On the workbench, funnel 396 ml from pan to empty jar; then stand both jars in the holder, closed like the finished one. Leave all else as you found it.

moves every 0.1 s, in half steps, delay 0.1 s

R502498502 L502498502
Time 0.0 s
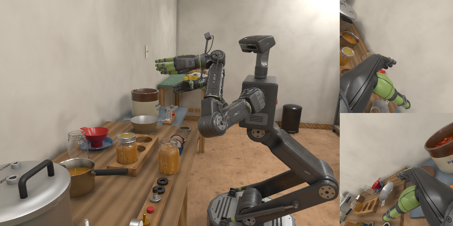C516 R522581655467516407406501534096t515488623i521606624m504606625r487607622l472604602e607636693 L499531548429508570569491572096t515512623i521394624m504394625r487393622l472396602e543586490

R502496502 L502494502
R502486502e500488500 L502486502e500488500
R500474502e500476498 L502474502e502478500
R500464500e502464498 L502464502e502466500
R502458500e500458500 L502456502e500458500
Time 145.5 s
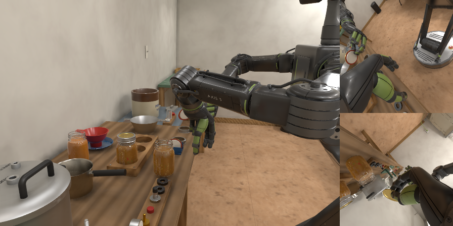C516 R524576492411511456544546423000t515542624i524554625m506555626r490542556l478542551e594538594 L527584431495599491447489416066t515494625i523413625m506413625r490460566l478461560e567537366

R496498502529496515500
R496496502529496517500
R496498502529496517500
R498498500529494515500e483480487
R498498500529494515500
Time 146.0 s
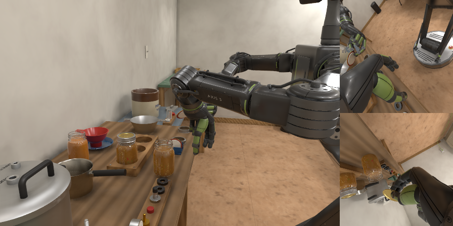C516 R522577493411510455538571441000t515542624i524554625m506555626r490542556l478542551e591536592 L527584431495599491447489416066t515494625i523413625m506413625r490460566l478461560e567537366

R496498502529496517500
R496498502529496517500e483480485
R496498502529496517500
R496498502529496517500
R496498502531496516500
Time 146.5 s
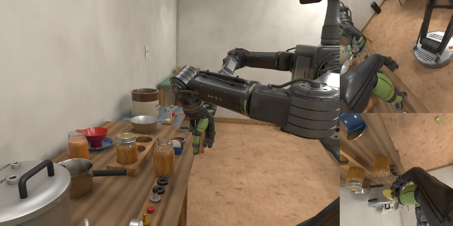C516 R521577493412510454528589465000t515542624i524554625m506555626r490542556l478542551e587531588 L527584431495599491447489416066t515494625i523413625m506413625r490460566l478461560e567537366

R496496502531496516500
R498498502529494517500
R498500502529494519500e485482483
R496498502531496518500
R496498502529498517500
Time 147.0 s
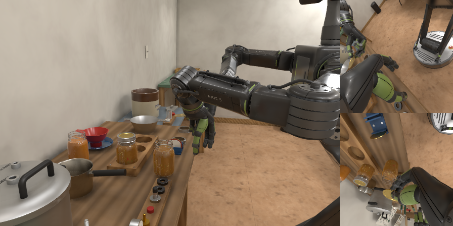C516 R519577493413509452514599494000t515542624i524554625m506555626r490542556l478542551e582527583 L527584431495599491447489416066t515494625i523413625m506413625r490460566l478461560e567538366

R498496502517498511500
hold
hold
R498492508500492500500
R491490512498480502500
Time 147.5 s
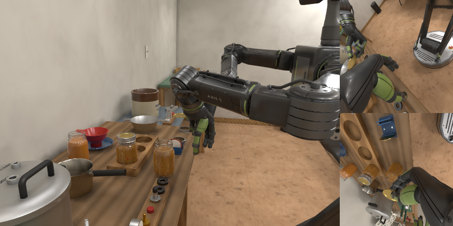C516 R518577493413509451507600505000t515542624i524554625m506555626r490542556l478542551e580525581 L527584431495599491447489416066t515494625i523413625m506413625r490460566l478461560e567538366

R483510517496470502500
R481540521496466504500e517500521
R483558521498468504500
R489564517498474504500
R494556508498482502500
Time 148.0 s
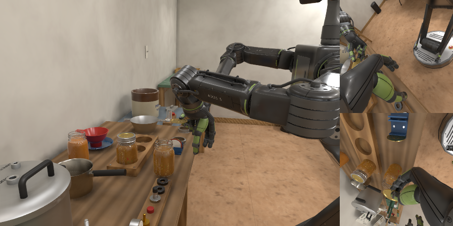C516 R514585497429505429503600504000t515542624i524554625m506555626r490542556l478542551e584524585 L527584431495599491447489416066t515494625i523413625m506413625r490460566l478461560e567537366

R496538506498490500500
R500518502500496500500
hold
R502498502
hold
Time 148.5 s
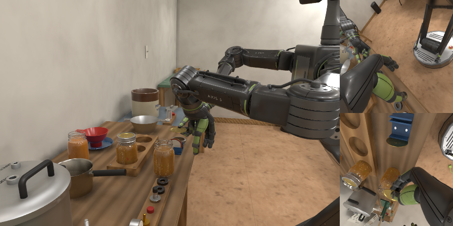C516 R513592498434504425502600503000t515542624i524554625m506555626r490542556l478542551e583528585 L527584431495599491447489416066t515494625i523413625m506413625r490460566l478461560e567537366

L500498504
L489496515500496500500
L473494527500492500500
L456490544500488500500
L443490557500484500500
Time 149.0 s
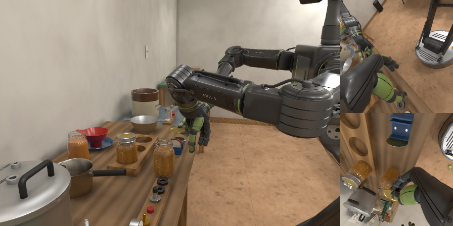C516 R513592498434504425502600503000t515542624i524554625m506555626r490542556l478542551e583528585 L522583435495599491451490413066t515494625i523413625m506413625r490460566l478461560e564538369

L433488567500480502500
L426488574500478502500
Rt502515494i498491496r500501500 L424486574500478502500e448490581
L426486574500478502500e450482587
L433488565498480502500
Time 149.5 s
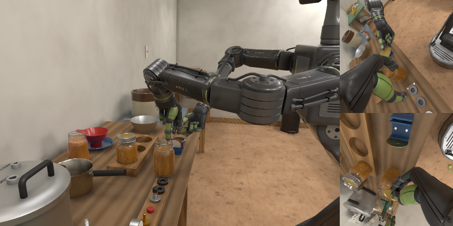C516 R513592498434504425502600503000t515542624i524554625m506555626r490543556l478542551e583528585 L503581454497599490468490406066t515494625i523413625m506413625r490460566l478461560e551537387

L445490555500484502500
L460490540500488502500
L473492527500492502500
L487496513500494502500
L496498502500498502500
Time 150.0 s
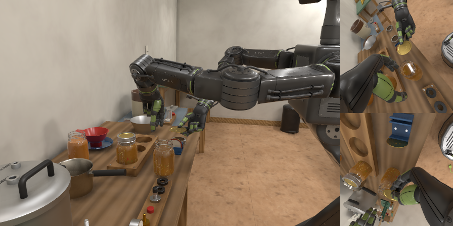C516 R513592498434504425502600503000t515542624i524554625m506555626r490543556l478542551e583528585 L490579466499599490480490403066t515494625i523413625m506413625r490460566l478461560e544535405

hold
hold
hold
hold
hold
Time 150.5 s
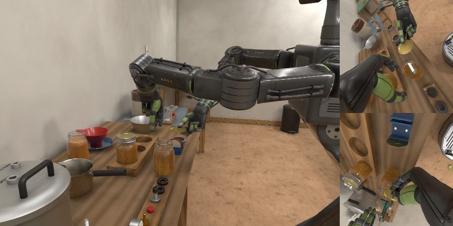C516 R513592498434504425502600503000t515542624i524554625m506555626r490543556l478542551e583528585 L490579466498599490480489403066t515494625i523413625m506413625r490460566l478461560e543534405

L504498498
hold
hold
hold
R493502488502500500500
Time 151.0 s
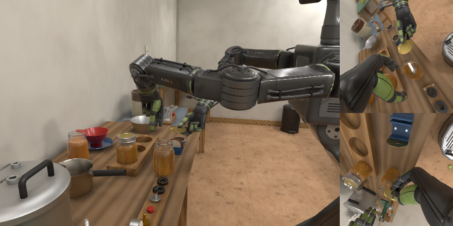C516 R513592498434504425502600503000t515542624i524554625m506555626r490543556l478542551e583528585 L490579465498599490480489403066t515494625i523413625m506413625r490460566l478461560e544535405

R483506479 L504500502
R477508473504500500500 L512510505
R477510471504500498500 L521524511
R479510471504500498500 L525532515
R481510475504500500500e472488455 L527532517
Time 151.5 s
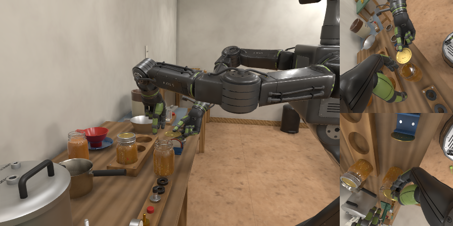C516 R507595492434507425503600506000t515542624i524554625m506555626r490543556l478542551e578528578 L493583467498599490480489403066t515494625i523413625m506413625r490460566l478461560e544536404

R487510485504500500500e480492467 L529532517
R494510492 L527532515
R500510498 L521528511
R502508500 L512520507
R502506500 L506514504
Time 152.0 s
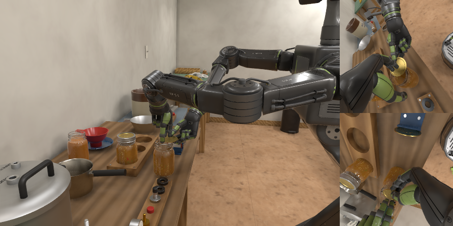C516 R504598489435509425504600508000t515542624i524554625m506555626r490543556l478542551e574528572 L498591470498599490480489403066t515494625i523413625m506413625r490460566l478461560e545542401

L502512502
L502508502
L502508500m500499501
Lm500498501
Lm500497501
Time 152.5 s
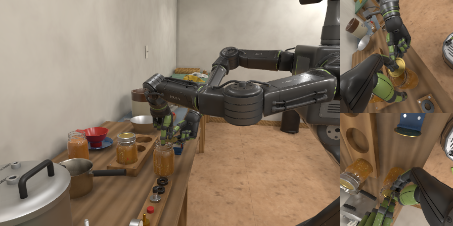C516 R504599489434508425503600508000t515541624i524553624m506554625r490543556l478542551e574529572 L499593471498600491480490402065t515494625i523414625m506415625r490460566l478461560e545543401

hold
Li501498500m500496501
hold
hold
Lm500496501
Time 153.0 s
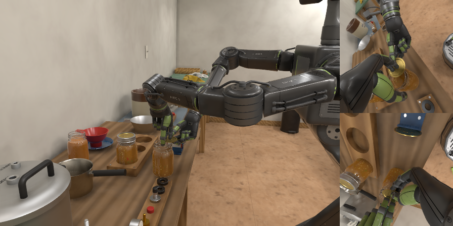C516 R504599488434508425503600508000t515541624i524553624m506554625r490543556l478542551e574529572 L499593471498600491481491402065t515494625i524413625m506414625r490460566l478461560e546543401

Rt501513495i498494498m499494497
Rt501505498i499498499m500498499 L504502498i500499500m500495501
Rt500499500i500501500m500501500 L504498500e498488502
Rt500497500i501503500m500503500 Lm501495501e498490504
Rt500496500i501505500m500505500 Li499500500
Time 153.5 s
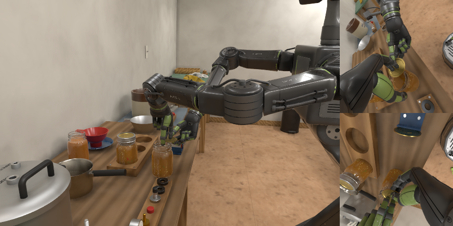C516 R504599489434509425504600508001t515540624i524555625m506556626r490543556l478542551e574529572 L499593471498600490481490402067t515494625i524412625m506411626r490460566l478461560e545542401

Rt500490500i500509501m500508500r500500503l501498502 L504500500
Rt500492500i500506501r500499504l501498505 Li500501500m500499500
Rm500503500r500496505l500499504
Ri500501500r500498505l500499503 Lm500501500
Rr500501504l500500502 L502502500m500502500
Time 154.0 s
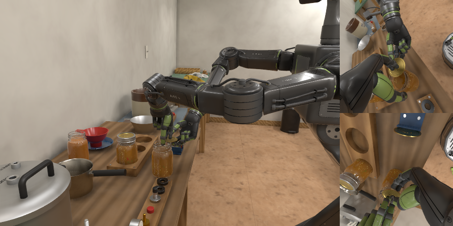C516 R504599489434509425504600508018t515530624i524563625m506563626r490540561l478540555e574529572 L499593471498600490480490402068t515494625i524413625m506410625r490460566l478461560e545542401

Rr500501503
R506498508r500500502l501500502 L500502496m500502500
R513498513 L498502494
R519498519r500499501l500500502 L498502492
R523498525 L498502494m500501501
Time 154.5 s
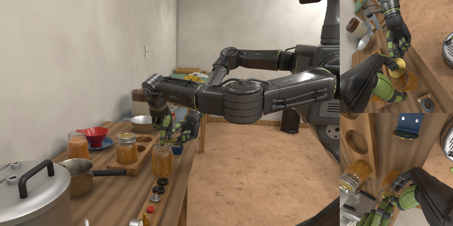C516 R506599490434509425504600508018t515530624i524563625m506563626r490541565l479539558e575529573 L498593470498600490480490402066t515494625i524413625m507412625r490460566l478461560e545542401

R525498529l500500501 L500498494
R528498531 L502494498
R530500531 L504492502
R530500531 L506492508
R527498529 L508494508m500500499
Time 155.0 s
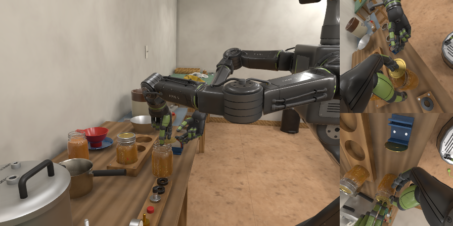C516 R513599498434509425504600508018t515530624i524563625m506563626r490540566l478539559e581530582 L498593470498599490481490402066t515494625i524413625m507413626r490460566l478461560e545542401

R523496527 L508498506
R517498517 L504502502
L502506500
L502504500
L502502500
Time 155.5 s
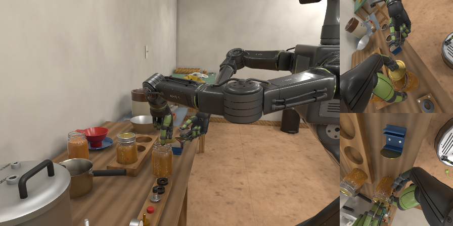C516 R517599503434509425504600508018t515530624i524563625m506563626r490540566l478539559e586531588 L499593471498599490480490402066t515494625i524413625m507413625r490460566l478461560e545542401

L500502496
L498502494
L498502492
L498500492i499500500m499500501
L498498494
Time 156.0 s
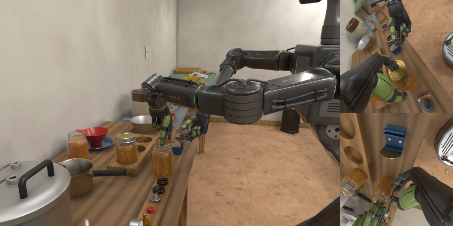C516 R517599503434509425504600508018t515530624i524563625m506563626r490540566l478539559e586531587 L498593470498600490480490402066t515494625i524413625m507413625r490460566l478461560e545542401

L500492496
L504492502
L506492506
L508496506i501500500m501500500
L508498506
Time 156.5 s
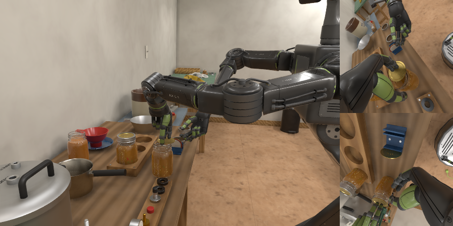C516 R517599503435509425504600508018t515530624i524563625m506563626r490540566l478539559e586531587 L498592470498599490480490402066t515494625i523413625m506413626r490460566l478461560e545542401

L506502504
L504504502
L502504500
L502502498
L500502496
